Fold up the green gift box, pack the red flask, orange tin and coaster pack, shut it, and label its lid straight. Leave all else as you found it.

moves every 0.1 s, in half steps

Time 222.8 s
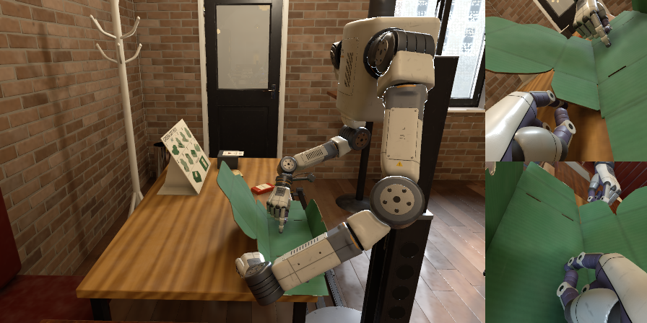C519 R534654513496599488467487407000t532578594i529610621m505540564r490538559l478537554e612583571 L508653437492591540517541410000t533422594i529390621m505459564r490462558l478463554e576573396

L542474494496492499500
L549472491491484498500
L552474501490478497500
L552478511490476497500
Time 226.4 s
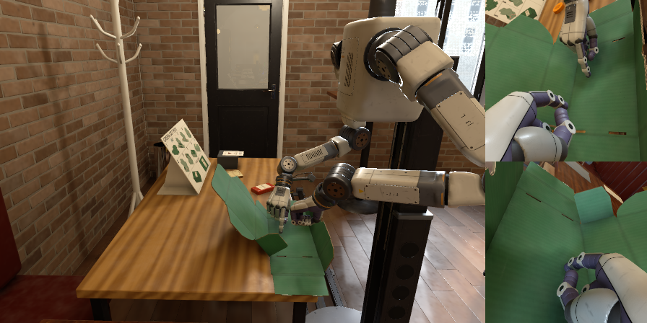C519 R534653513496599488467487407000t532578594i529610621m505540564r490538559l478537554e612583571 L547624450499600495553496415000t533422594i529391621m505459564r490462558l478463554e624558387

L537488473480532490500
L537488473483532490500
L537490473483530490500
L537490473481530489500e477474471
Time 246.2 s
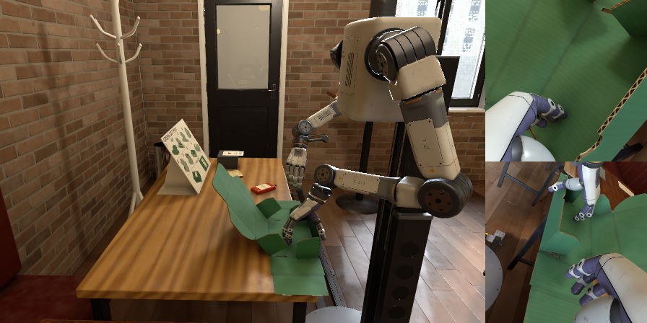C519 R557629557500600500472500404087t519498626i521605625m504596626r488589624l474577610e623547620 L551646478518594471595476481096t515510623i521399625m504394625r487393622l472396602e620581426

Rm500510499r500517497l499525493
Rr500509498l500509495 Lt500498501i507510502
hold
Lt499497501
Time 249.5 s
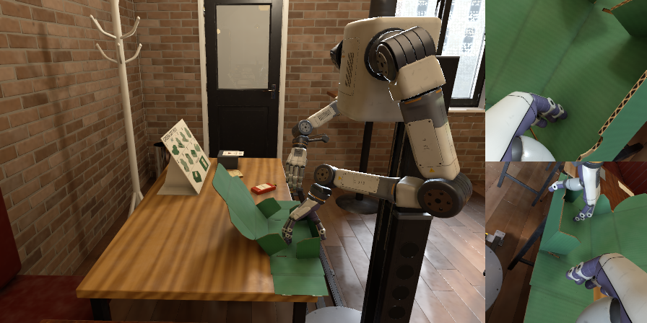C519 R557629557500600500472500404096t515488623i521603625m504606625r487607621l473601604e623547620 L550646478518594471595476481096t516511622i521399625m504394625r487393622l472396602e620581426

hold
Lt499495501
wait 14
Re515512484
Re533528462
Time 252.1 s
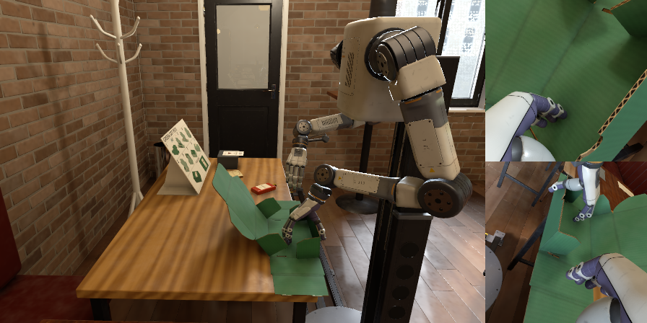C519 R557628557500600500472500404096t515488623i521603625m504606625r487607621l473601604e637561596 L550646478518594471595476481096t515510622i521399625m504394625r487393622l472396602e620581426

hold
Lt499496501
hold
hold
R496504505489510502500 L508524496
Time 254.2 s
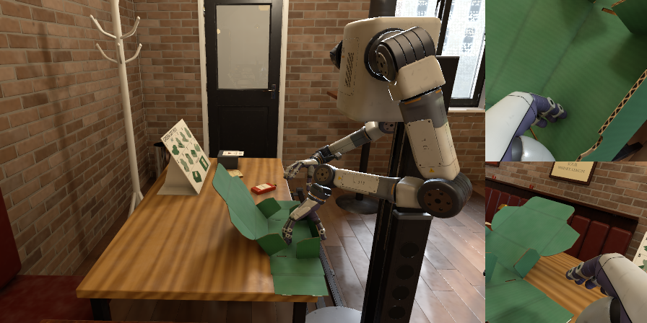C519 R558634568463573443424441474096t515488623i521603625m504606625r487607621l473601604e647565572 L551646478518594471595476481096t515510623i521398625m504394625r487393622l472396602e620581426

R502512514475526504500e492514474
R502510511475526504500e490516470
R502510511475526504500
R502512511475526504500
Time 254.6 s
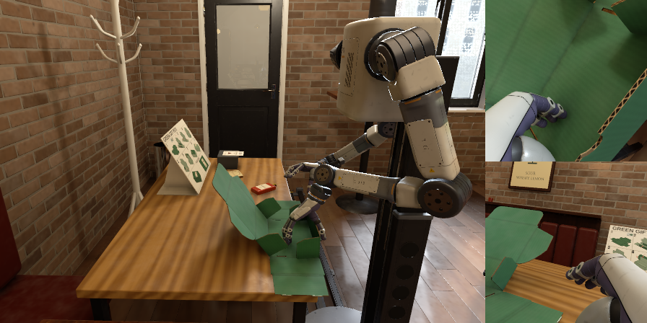C519 R559636570449560439423436501096t515488623i521603625m504606625r487607621l473601604e645568566 L551646478518594471595476481096t516510623i521398625m504394625r487393622l472396602e620581426

R502512511475526504500
R502510511475526504500
R500512510475526504500
R498520506478524503500
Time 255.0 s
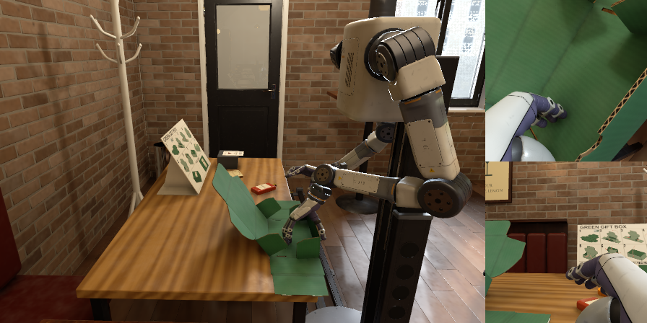C519 R559638572435547440428436527096t515488623i521603625m504606625r487607621l473601604e641571560 L551646478518594471595476481096t516510623i521398625m504394625r487393622l472396602e620581426

R494532501480518503500
R482556491489510502500
R467574481496504499500
R445554464
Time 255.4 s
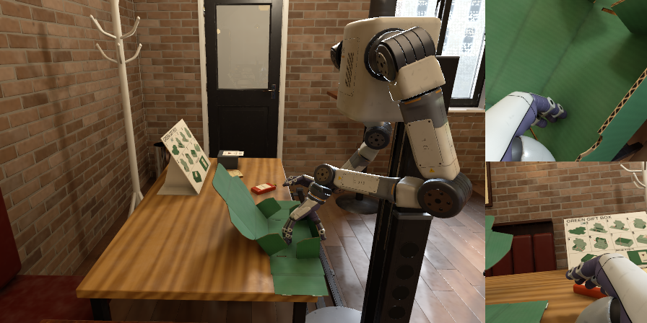C519 R555649570431542441431438537096t515488623i521603625m504606625r487607621l473601604e631578558 L551646478518594471595476481096t516510623i521398625m504394625r487393622l472396602e620581426

R429522455e465518487
R449502468
R480500487
hold
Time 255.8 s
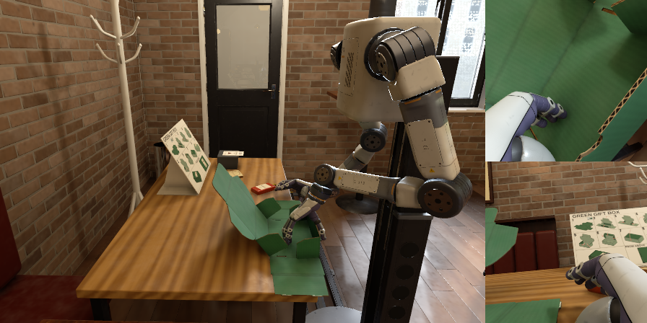C519 R547650564431542441431438536096t515488623i521603625m504606625r487607621l473601604e626580556 L551646478518594471595476481096t516510623i521398625m504394625r487393622l472396602e620581426

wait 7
Lt499497500
hold
L508518496
L508512496
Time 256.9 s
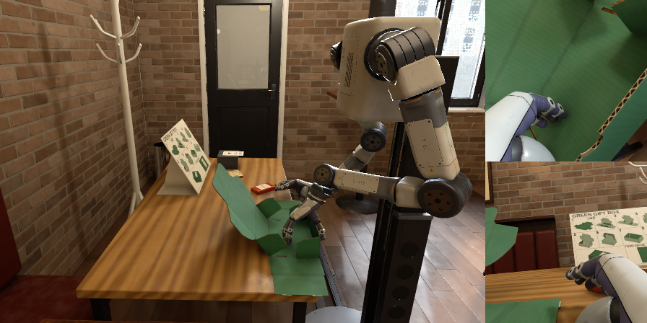C519 R547650564431542441431438536096t515488623i521603625m504606625r487607621l473601604e626580556 L551646478518594471595475481096t516508623i521398625m504394625r487393622l472396602e620581426

L507508498
L507502498
L507498498
L504496498t498499501i503508502
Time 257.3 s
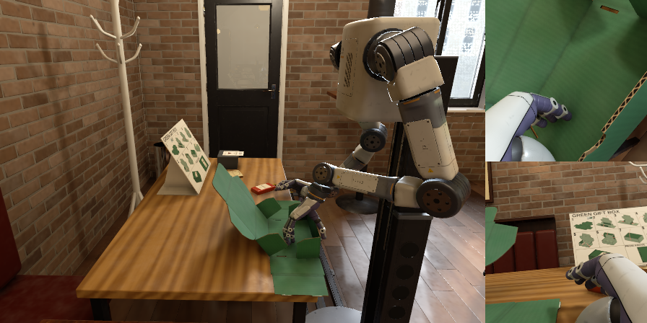C519 R546650564431542441431438536096t515488623i521603625m504606625r487607621l473601604e626580556 L551645477522593470594472481092t515507623i527406627m504394625r487393622l472396602e620581426

L504496498i502505501
L504498501i498501501
Lt501501500i496490498
Lt501503500i495486497
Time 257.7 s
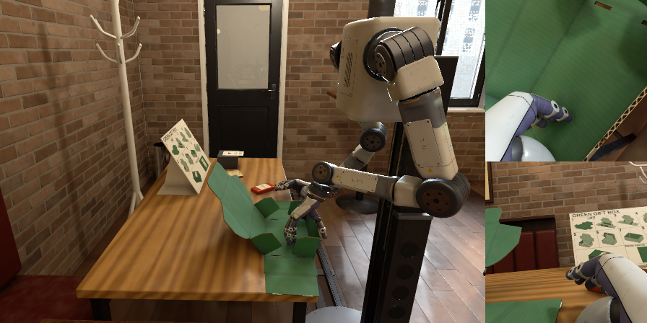C519 R546650564431542441431438536096t515488623i521603625m504606625r487607621l473601604e626580556 L552645477523592469593470481094t514508623i525403627m504394625r487393622l472396602e620581427

L496502499500500500500t501504500i496488497
L490504500t501504500
L493510500
L500516500
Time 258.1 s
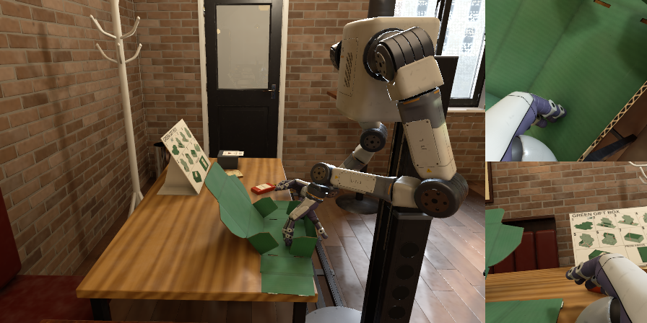C519 R546650564431542441431438536096t515488623i521603625m504606625r487607621l473601604e626580556 L551646478523592469593470480096t515514622i521396625m504394625r487393622l472396602e619581427

L506520499
L507524498
L506524495t501497501i502497499
Lt501497501i503496499
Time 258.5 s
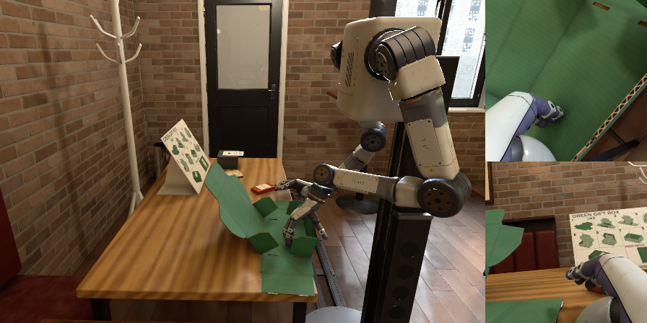C519 R547650564431542441431438536096t515488623i521603625m504606625r487607621l473601604e626580556 L551646478520593471594474480096t515514622i518396625m504394625r487393622l472396602e620581427

Lt501497501
Lt501497501
Li505495499
hold
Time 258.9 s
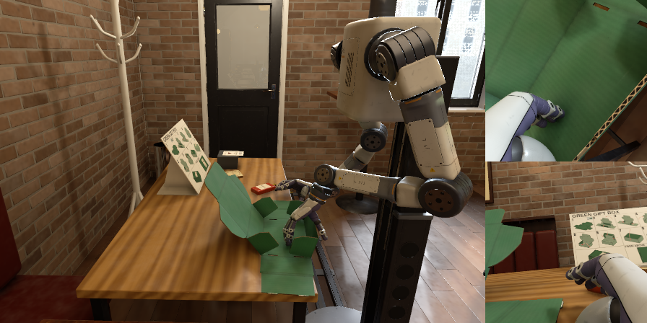C519 R547650564431542441431438536096t515488623i521603625m504606625r487607621l473601604e626580556 L551647478519594471595475480096t516511623i518396625m504393625r487393622l472396602e620581426

hold
Li506495498m500501501
Li507495498
Li507494498
Lt500500499i507493498
Li508493498m500500501
hold
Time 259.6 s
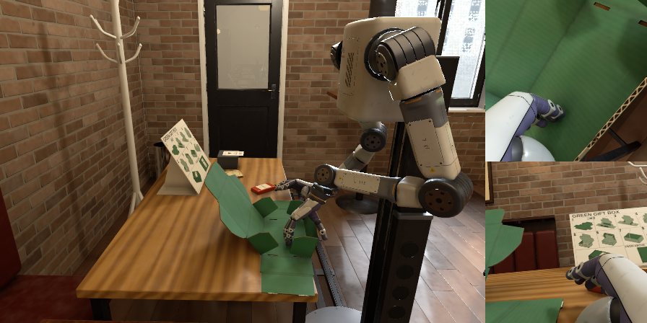C519 R547650564431542441431438536096t515488623i521603625m504606625r487607621l473601604e626580556 L551647478519594471595475480096t516511623i519396625m505393625r487393622l472396602e620581426

Lt499501501i508493498
Lt499501501i508493498m499501501
Li509493498
Li509493497
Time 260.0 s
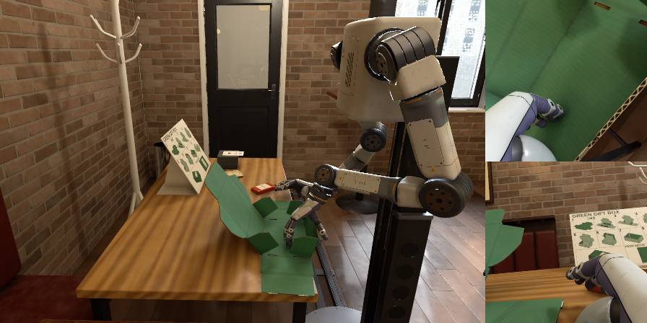C519 R547650564431542441431438536096t515488623i521603625m504606625r487607621l473601604e626580556 L551647478518594471595475480096t515514622i520395624m505393625r487393622l472396602e620581426

hold
R494500501500504500500 L500522497t501495502i502504502r500508500l500506503
R493500502500512500500 Lt501491503i501508503m500503500
R494502501500512500500e506498489 L497524498t501484504i501511503m500504500
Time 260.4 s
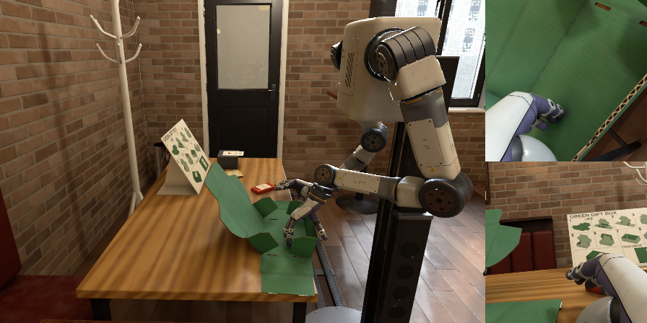C519 R546650565429542444432438539096t515488623i521603625m504606625r487607621l473601604e626580554 L551647478519594471595475480096t514512623i520396625m504395626r487400622l472400604e620581426

L497524498t501492503i501506502m500502500
L500524497m500499500
L502526494t502497501m500499500
L500528493
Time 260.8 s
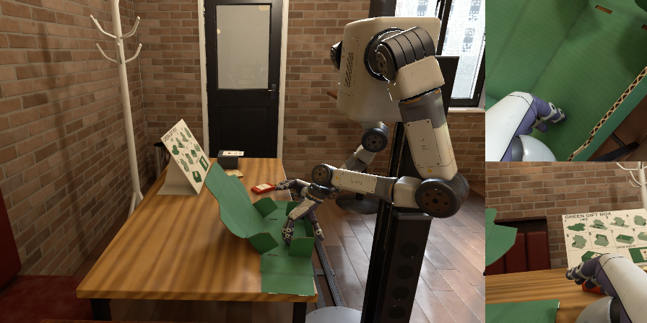C519 R546650565427542446433438541096t515488623i521603625m504606625r487607621l473601604e627580554 L550646479520594471594474480094t512508624i518402626m504396626r487401622l472401605e619581427

L500528493
L498528493
L499528492t501497501i503500500m500501500r500502500l500501501
R496500499 L499528492e480506503
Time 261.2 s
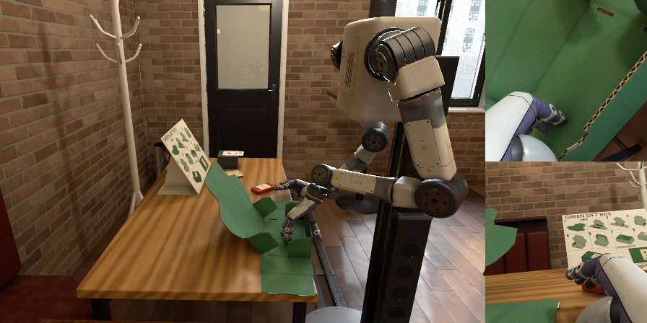C519 R546650565427542446433438541096t515488623i521603625m504606625r487607621l473601604e627580554 L549647479518594471595475479088t514505625i517406627m504396626r487401622l472401605e618582427

L500530490t501496501i503499499m500502500e474508495
L500530490t501495501i503499499m500502500r500501500l500501501e475508497
Lt501494502i504500500m500502500r500501500
Lt501493501m500502500
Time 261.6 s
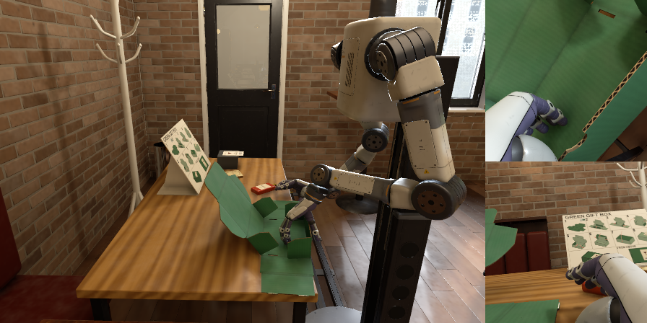C519 R546650565427542446433437541096t515488623i521603625m504606625r487607621l473601604e627580554 L548647480517594472595476479085t515503626i517408626m504399626r487403621l472403606e616582426

Lt501492502i503501501
hold
R494488501 L500528490t500488502i504504500m500501500
R494464501e538482496 L503526490t501489502i504505501m500502500
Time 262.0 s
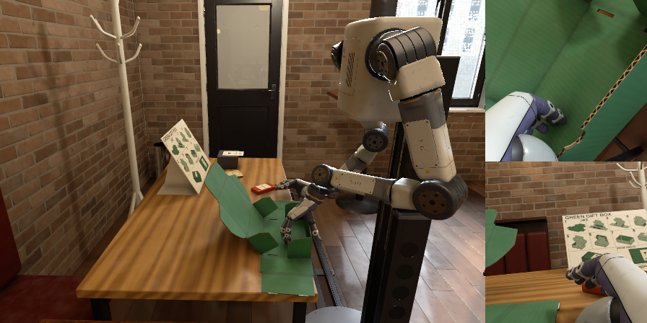C519 R546649565427542445433437541096t515488623i521603625m504606625r487607621l473601604e628580554 L548647479517594472595476479081t515499626i517406626m504400626r487404621l472403606e616582425

R491450496495494494500e549474504 L508524489t501490501
R484452488487486488500e542476521 Lt500490501i503505501
R475458484479480485500 Lt500488501i503509501m500503500r500502500l500502501
R469462482476476482500 Lt500490500i503511501m500504500r500503500
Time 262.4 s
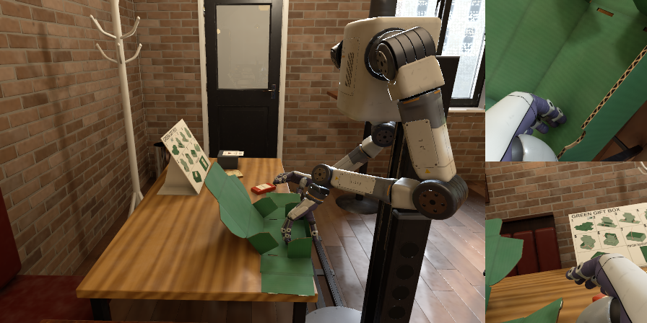C519 R544640563436542436425446539096t514487623i521603625m504606625r487607621l473601604e636575558 L549647479518594471595476479074t515492627i517404626m504402626r487404621l472403606e616582425

R461470479475476479500 Lt500489500i503512501m500504500l500502501
R455480474477476478500
R450488470478476479500t502501501 Lt500490500i503514501m500502500
R447492471478476479500
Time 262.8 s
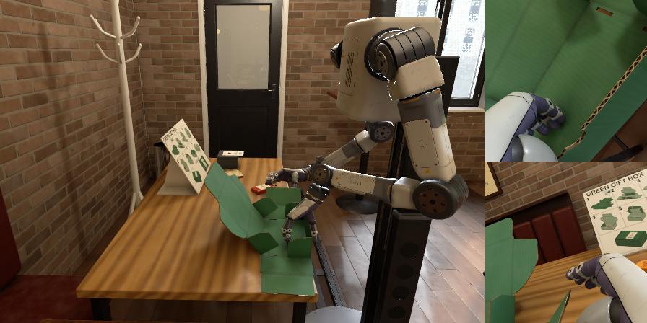C519 R537635557455538419412464532096t513485622i521603625m504606625r487607621l473601604e635574570 L549647479517594471595476480067t516487627i517403625m504406626r487406621l472405607e617582425

R445494470478478479500t504503501 Lt500489500i503516502
R445498470479478477500t505505502e450510560
R445502467481478476500e442510559 Lt500485497i503519500m500505499r500504500l500503501
R441508466483480473500t505506503e434510553 Lt500484497i503520500
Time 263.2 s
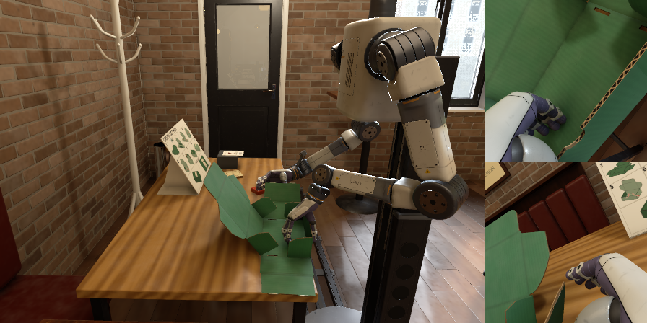C519 R527633550476530408403483520096t514485622i521603625m504606625r487607621l473601604e624576582 L549647479517594471595476480060t516482627i517407626m504408626r487407621l472406607e617582425

R440512463484480471500 Lt500484496i503520499m500506499r500505500l500504501
R443512466484480471500 Lt501485494i503525498m500515499r500514500l500514501
R450512463486480472500t502503501 Lt500492497i503519499m500513500r500517500l500516501
R454512461490478473500 Lt500499499i502508500m500508500l500513500
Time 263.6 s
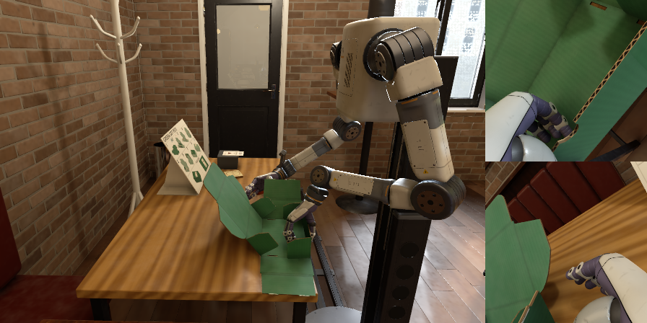C519 R516635543496522402400505505096t517489624i521603625m504606625r487607621l473601604e608578590 L549648478521593470594473480028t516470623i520433624m504422625r487421622l472420609e616582426

R462514457492474474500t501502500 Lt499501500i501501501m500505500r500511500l500510500
R468514456493472475500t500501500 Lt499502500r500507500l500507500
R475510449495472479500t502500500 Lt499503501i501498502r500505500
R483508445499472484500t500501500 Lr500503500l500503500
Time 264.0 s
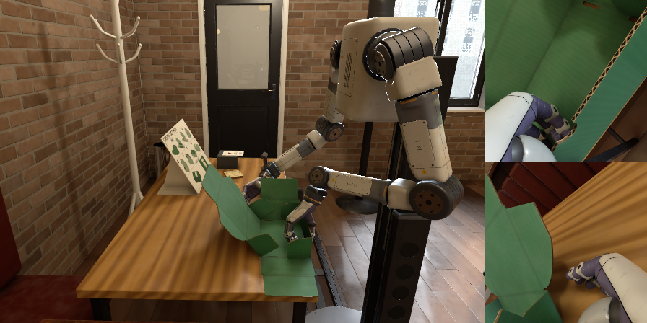C519 R510638533519515403404522485096t517489623i521603625m504606625r487607621l473601604e590579592 L549649478522593469594471481028t516474623i520436624m504427624r487432622l472430609e615582426

R493506452499478492500t500501500 Lt499502501r500502500
Rt501501500 Lr500502500l500502500
R500502493501498498500 Lm500501500r500502500
Lm500501501
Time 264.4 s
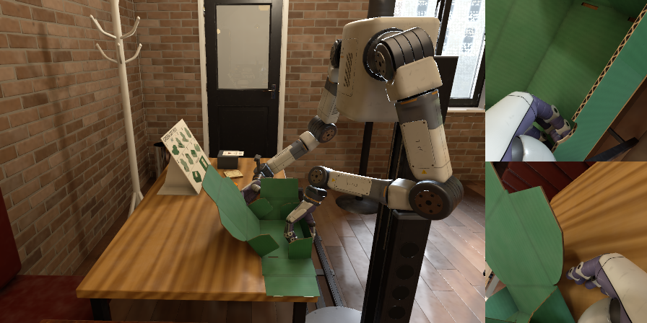C519 R510638527529513405407526475096t518488623i521604625m504606625r487607621l472601604e583580590 L549649478522593469594471481030t515477624i520436624m504427624r487435622l472433609e615582426

R500500500t500501501 Lt500501500
Rt499501501
R503500500500500503500t497504501i501500500m500498500r500498500l500501499
R510500497
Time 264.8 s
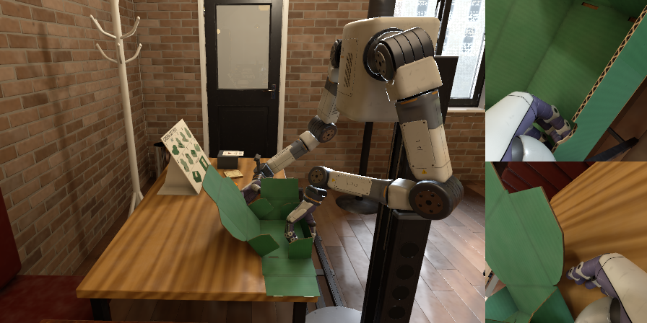C519 R510638527529514405407526475096t517488623i521603625m504606625r487606621l473601604e584580590 L549649478522593469594471481030t515478624i521437624m504428625r487435622l472433609e615582426

R518500496500500503500t498503501i500498501m500498500r500495500l499500500
R521502495502498504500t499506502i500496501m500497500e517496507
R522502494501498506500t500511503i500493501m500495500r500495500l499500500e514496508
R521500495t501516503i500491501m500494500e516498505
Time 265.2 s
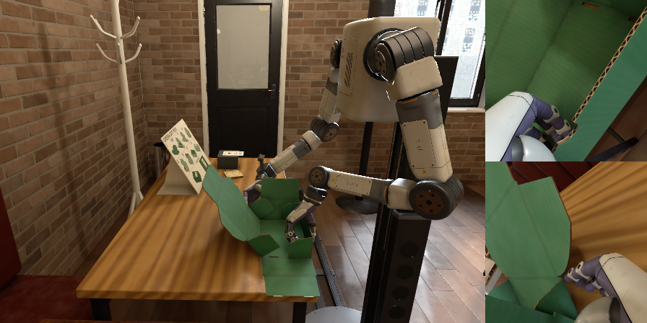C519 R514638527530515406406523474090t515495625i521598626m504602625r488601621l472598605e586579591 L549649478522593469594471481030t515478624i521437624m504428625r487435622l472433609e615582426

R521500495500500507500t500512502i500495500r500496500l500499501
R524500495500498513500t500513501i500494500m500496500
R525498496499498514500t500509500i500495500m500497500r500495500l500498501
R526500495498500516500t500507499i500494500m500497500
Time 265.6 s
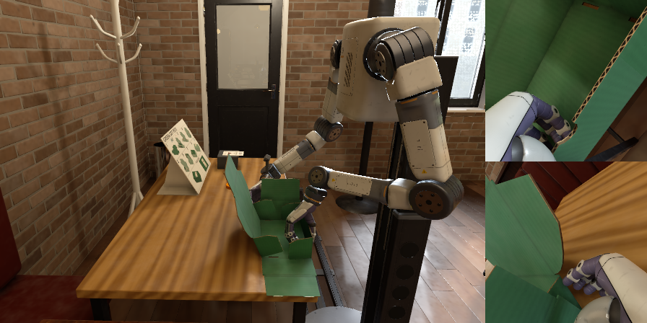C519 R518638527530518406405516473068t515511627i521592626m504596625r488597621l472597606e591579591 L549649478522593469594471481030t515478624i520437624m504428625r487435622l472433609e615582426

R526500495499500519500t501505499i500494500m500497500r500495500l500496502
R528498493497500520500t501504499i500494500m500496500
R526498495497498520500t501504499i500494500m500495500r500495500l500496502
R526498495499498519500t501504499i500493500m500495500r500495500l500495501
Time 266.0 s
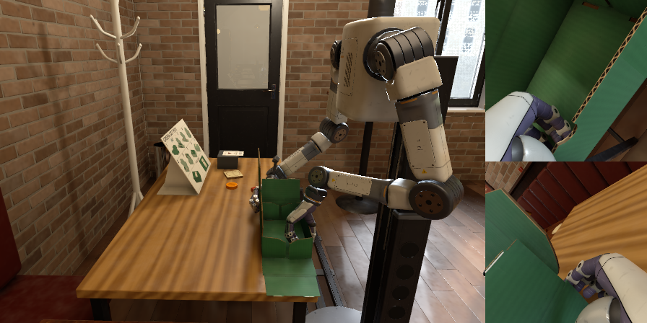C519 R523638526527520406404502473058t515517626i520587626m504592625r488591621l472592608e596580589 L549649478522593469594471481030t515478624i520438624m504428625r487435622l472433609e615582426

R524500495500498517500t500506498i500491499m500492500r500491500l500492501
R518500493t500504498i501490499m500491499r500498500l500491500
Rt500501499m500492500r500498500l500493499
Rt500497500i501495500m500496500r500499500
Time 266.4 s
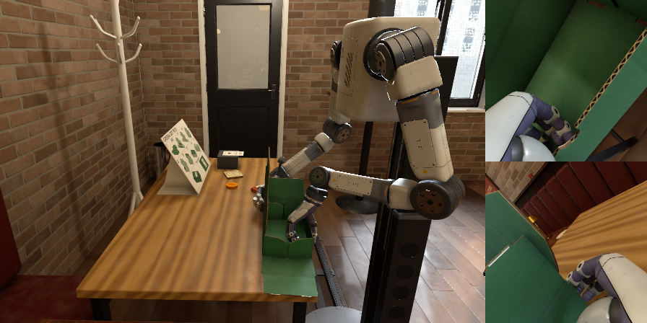C519 R526638527525523406404495473049t515519624i520583625m504584625r487587621l473580610e599580588 L550649478522593469594471480031t515480624i521439623m504429625r487435622l472433609e616582426

R505500486t500496500i501496500r500499500
R504498481t500495500i501497500m500499500
R505496476t501495500
R506496475i502498500
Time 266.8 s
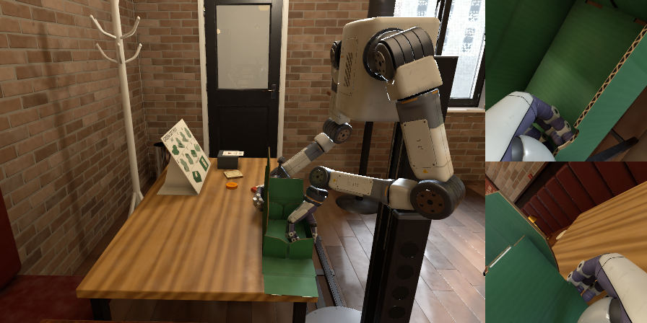C519 R525638526525523406404495474053t514515624i519583625m504583625r487586621l473579609e599580588 L550649478522593469594471480031t515480624i520439623m504429625r487435622l472433609e616582426

R506498472t501497501
R507498470m500499500
R509498472r500499500
Rt502499500r500499500
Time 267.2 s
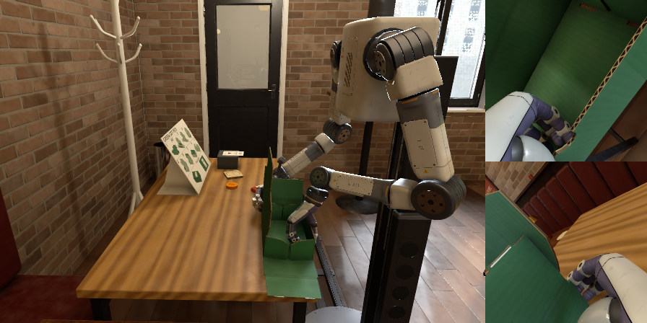C519 R525637524524523406404495474057t513512625i519584625m504584626r487588621l473579609e599581587 L550649477522593469594471480031t514481624i520439623m504430625r487435622l472433609e616582425

R510500480r500499500
R510500480r500499500
hold
R507502483498494499500r500499500
R497506488498488499500
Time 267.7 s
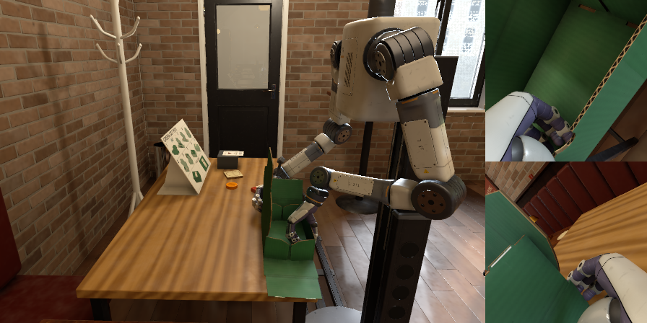C519 R525637524525522406404495473058t513512624i520584625m504585626r487588621l473579609e599581587 L550649478522593470594472480031t514481624i520440623m504430625r487435622l472433609e616582425

R489508492498484496500t502499500i501498501m500499500l500501500
R482504491500488490500t501496500i501501501m500502500r500501500l500503500
R479502492502494484500t501492500i501506501m500507500r500504500l500511500
R478500493503498482500t501490500i501510500m500509500r500505500l500513499
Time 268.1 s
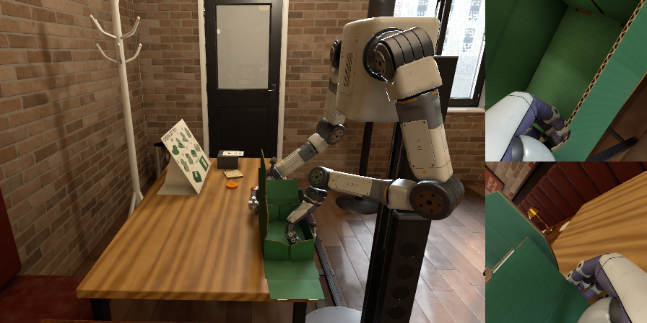C519 R521638523532521408405502467067t513506624i520587626m504588626r487590621l473587610e592581587 L549649478522593469594471480029t515478624i520439623m504429625r487435622l472433609e615582426

R476500495501500481500t502492500i501509500r500505500e472496511
R475500494503500480500t502492500i501509499m500506500r500505500l500507497
R474502495503500480500t503491500i501510499m500506500r500506500l499507497
R474502495503500482500t503493500
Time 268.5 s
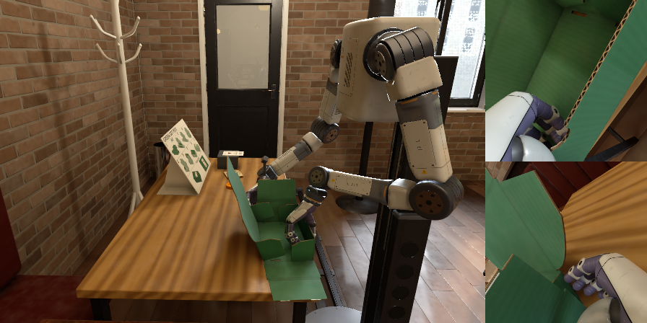C519 R516638522535517408407516468089t514494624i521599625m504597626r487597621l473595607e586580589 L549649478522593469594471481030t515478624i520438624m504429625r487435622l472433609e615582426

R477502498502500484500t503493499i500508499m500505499r500505500l499507497 Lt500501500i501493502m500498500r500498501l500499500
R478500499501502488500t503496499i500505499 L507506500t500512502i501484504m500487502r500485503l500488501
R479500502500502493500t503495499m500505500r500505500l500505497 L510506500t500524501i501465503m500473501r500474503l498475499
R479500502501502496500i500499501 L513506500t500527500i501460501r501468500l499468494
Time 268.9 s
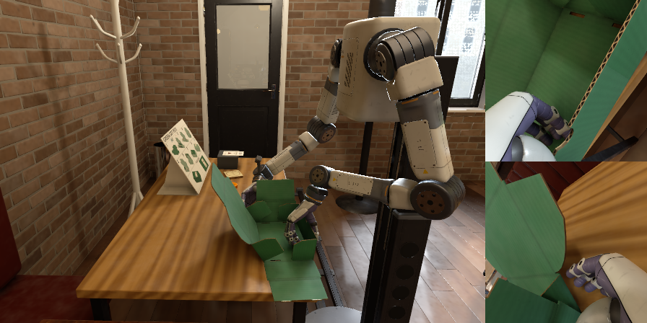C519 R512638522535515408408523469096t516486623i521605624m504602625r487602621l472600605e582580589 L550648478522593469594471481055t515495626i520433627m504417626r487416625l470414610e616582426

R477502501501502496500t502497498i499500500m500505500r500505500l500504498 L510510497t501522497i501459498m501477500l500480494
R474502501499502494500t501499499 L505516496t500514497i502458494m501478498r500484497l502488495
R476502509500506497500i500501500 L505518494t500507498i503457489m501479496r500491498l501494497
R485500526500512500500t500501500l500502499 L506520492i504458486m501482496
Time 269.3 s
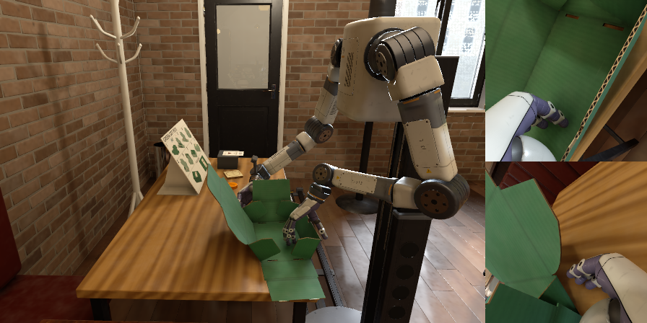C519 R507638524533514407407525471096t516485621i521606624m504606625r487606621l472604603e579580587 L551646478521593470594473480096t515512623i517406626m504390624r488395622l472397603e618581425

R495498541501520506500t499502500 L508520493i505463486
R507494545503524512500t501502500 L508518493i505473489
R514492545504528518500t498503500 L508516493i503498500m501498501
R519490544503528520500t502502501 L509514492i500512507m501500502
